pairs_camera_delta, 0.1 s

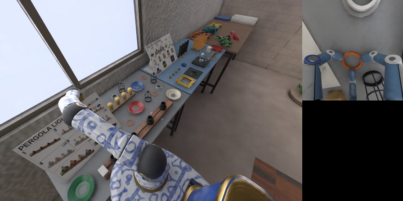R -470 125 920, 0 67 74, -15 -73 66, 46, tips 0 -34 135, 26 15 133, -25 15 132. Base. Camera 1601, 0 -65 -76

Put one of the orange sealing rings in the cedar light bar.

position x=+0 y=+0 z=-1 grip=-2 thumb thumb_x=+0 thumb_y=+1 thumb_z=+0 index index_x=-1 index_y=+0 index_z=-1 middle middle_x=+1 middle_y=+0 middle_z=-1
